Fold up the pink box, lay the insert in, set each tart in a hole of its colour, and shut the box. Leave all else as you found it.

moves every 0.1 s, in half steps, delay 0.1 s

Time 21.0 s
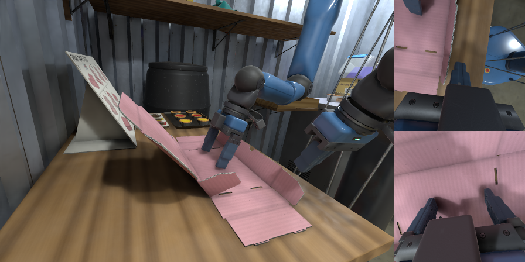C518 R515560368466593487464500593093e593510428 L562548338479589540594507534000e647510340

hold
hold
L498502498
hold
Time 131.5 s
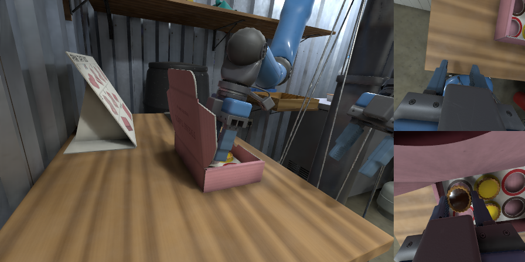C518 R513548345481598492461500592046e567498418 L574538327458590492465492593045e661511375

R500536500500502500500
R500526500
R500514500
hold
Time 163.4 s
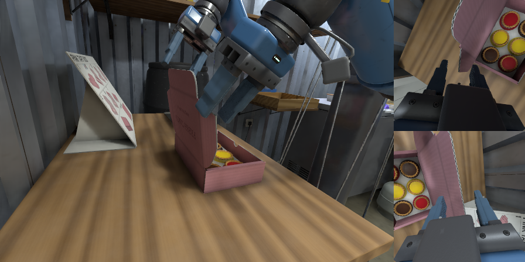C518 R489504358463584461420450466056e559499427 L509518324450585518572530563045e606497346

R501506498500500500500
hold
hold
L500498500
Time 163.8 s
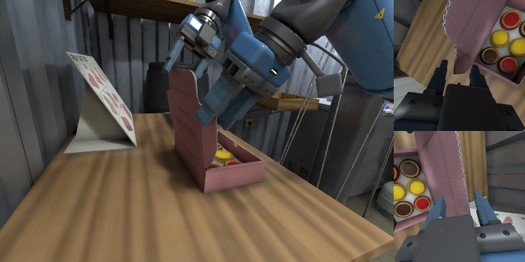C518 R490507358463585462420450466056e560500427 L509521325449584517571530563045e607498347

hold
R501498503 L500498500
R501496503 L500496500
hold
hold
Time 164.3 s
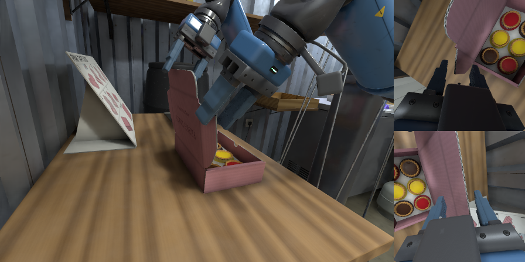C518 R489506359463585462420450466056e560500427 L509521325449584517571530563045e607498347

hold
R527498510500500500460 L516500508500500500460
R551496520500500500460 L534500514500500500460
R558498525500500500460 L540502516500500500460
R556502523500500500460 L537504516
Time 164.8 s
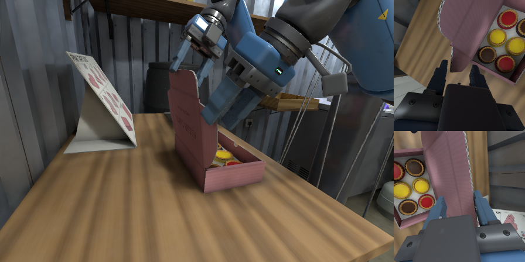C518 R495506361463585462420450466048e563502429 L512521326449584517571530563045e610500348

R554510522500500500466 L534508514
R548514521 L529510514500500500465
R532510513 L516508508
R515508507499500502500 L505502503
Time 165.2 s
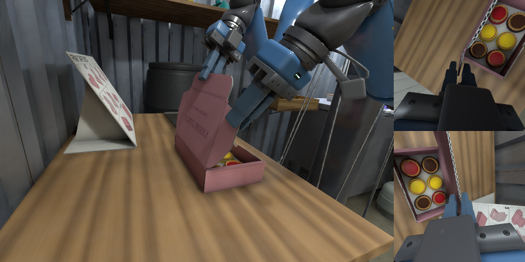C518 R507507366463585462420450466006e572506435 L520522329449584517571530564007e616503351

R506506502491500522500
R506508502482500543500
R508508503478500550500
R507508504477500552500
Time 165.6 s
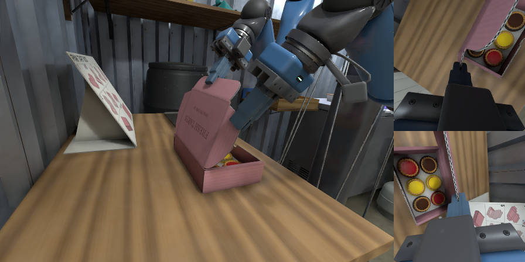C518 R509509367450575457430435470002e581510444 L520523330449584518571530563002e617504351

R505510503479500553500
R503510502480500551500
R502510501481502549500 L500500500
R500508500481502549500
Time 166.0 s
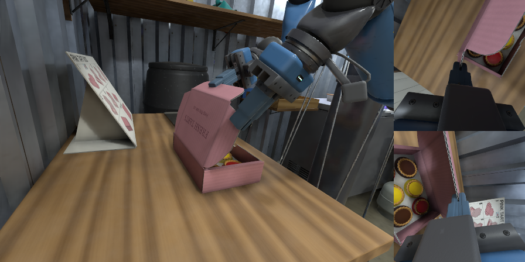C518 R511511368427542446460410484002e596512462 L520523330449584517571530563002e617504352

R500506500484502540500
R500504500488502530500
R500504500490502527500
R500504500491502525500
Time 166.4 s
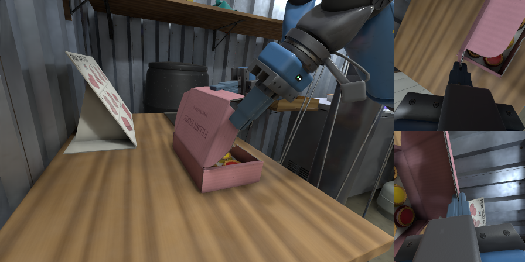C518 R511512368419511443490401496002e600511470 L520523330449584517571530564002e617504351

R499504502490502524500
R497504501490502524500
R497502501490502524500
R497502501490504524500
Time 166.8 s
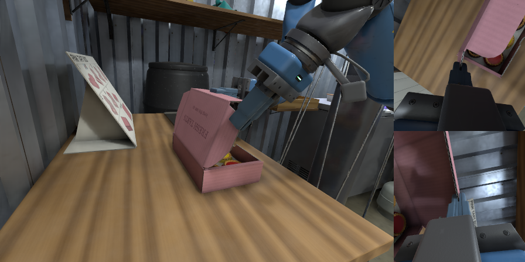C518 R511514368419491442508400504002e600511470 L520523330449584517571530564002e617504352

R500500500492504521500
R500498500495502511500
hold
hold
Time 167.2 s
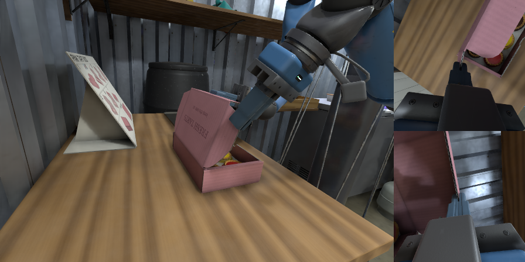C518 R511515368421478443521403509002e599511468 L520523330449584517571530564002e617504351

R499496502503504492540
R496494502508504484540
R496492502508502479540
R498492503509502478540
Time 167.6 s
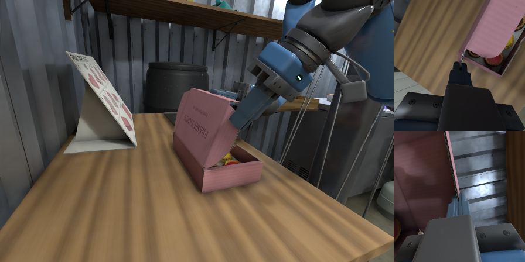C518 R511514368419485443514401506002e600511469 L520523330449584517571530564002e617504351

R499492502509504478540
R500496500510502476531
R500494500510500476500
R501494498512500474500
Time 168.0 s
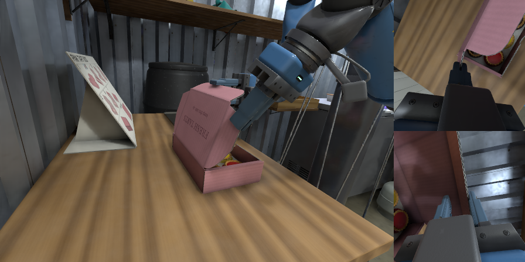C518 R511513368418504443496400498042e600511470 L521523330450585517571530564002e617504351

R501494498511500471500
R498492499514500466500
R498492499517500461500
R507488500516500463500
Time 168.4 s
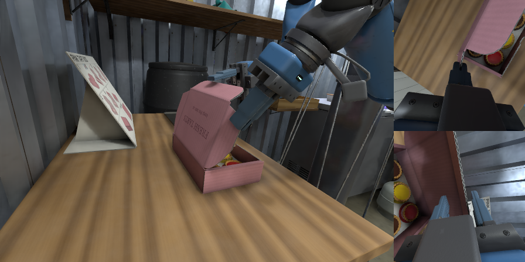C518 R510511368421528445474404489046e598512467 L520523330450585517571529564002e617504351

R516482505514498466500
R528474515510498473500
R534466529508500479500
R505470560509498470500
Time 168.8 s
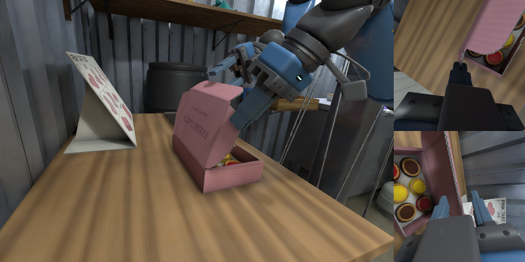C518 R514507369432552448451415479046e594512460 L520523330450585517571529564002e617504351

R468478589509494456500
R445488598509492449500
R437502593510492447500
R425532566509496444500
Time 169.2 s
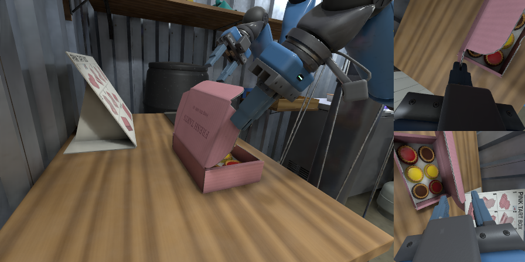C518 R510502386453573450430435471046e585511453 L521523330449585517571530564002e617504351

R420560537509500444500
R441566510506502461500
R469558492502502482500
R486552482502502494500
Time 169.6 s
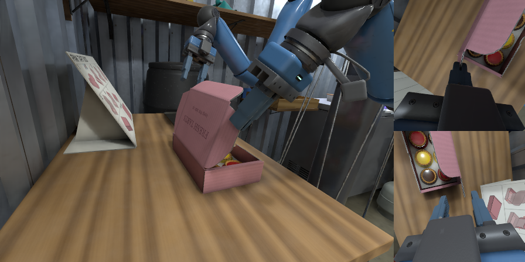C518 R496511395483587453413465467046e565507447 L520523330450585517571529564002e617504351

R492544479
R496526488
hold
R500500500
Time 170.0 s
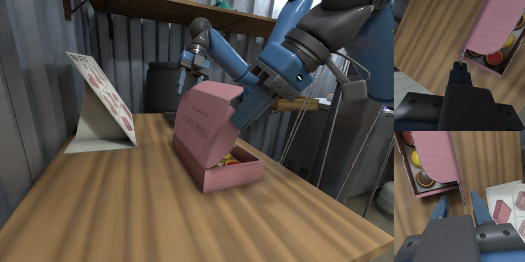C518 R493522391487588454411470467046e565507447 L520523330450585517571530564002e617504351

hold
hold
hold
R500500500500500500460
R500500500500500500460
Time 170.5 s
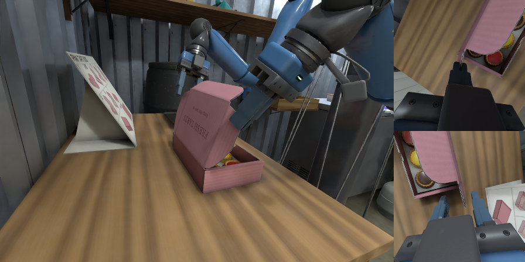C518 R493522391487588454411470467046e566507447 L520523330450585517571529564002e617504351

R500498500500500500460
R500498500500500500464
hold
R502500501 L500498500500500500500
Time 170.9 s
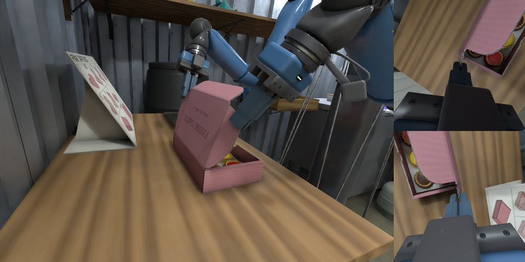C518 R492522391487588454411469467003e565507447 L520523330450585518571529563002e617504351

hold
hold
R506504502496512500500 L503500502503488502500
R513508501488536500500 L508502505507470507500
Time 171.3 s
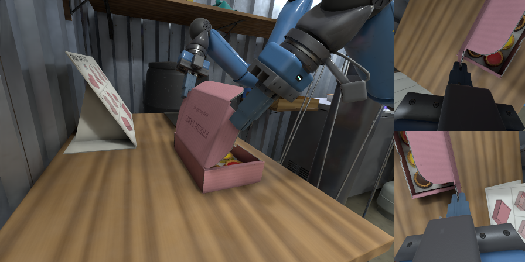C518 R492522391486588454410469469002e565507447 L520523330449584518571529564002e617504351

R518510502482552498500 L512504510511458509500
R519510503481554497500 L511504512514454509500
R519510500482554495500 L509504513514454509500
R518510497482556495500 L507504511514454509500
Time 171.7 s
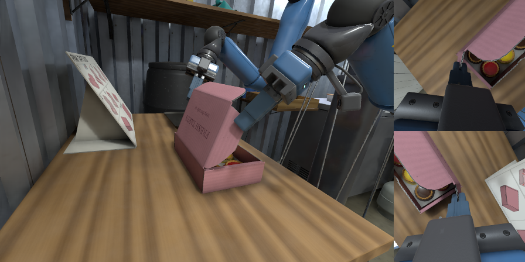C518 R496523392469581450405469508002e577510451 L523524332439579507545527585002e625507356

R517510496480556494500 L506504513514454509500
R518510495480554494500 L505504515514456509500
R516510493480554494500 L505504515516456508500
R517510492480554494500 L503504514516456508500
